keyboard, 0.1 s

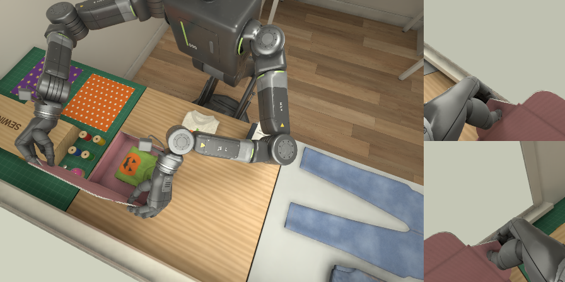R -492 538 142, 35 47 -81, -92 -1 -40, 3, tips 15 34 124, 21 50 124, 3 54 125, -12 61 121, -28 50 110. L -219 538 26, -83 47 -31, -35 0 94, 2, tips 15 -34 124, 21 -50 124, 4 -53 125, -13 -61 121, -27 -50 110. Base. Camera 779, -1 93 37, 100 1 0

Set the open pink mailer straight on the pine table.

R> d2 w1 e1 x3 L> w2 q1 x2 thumb -1 -1 0
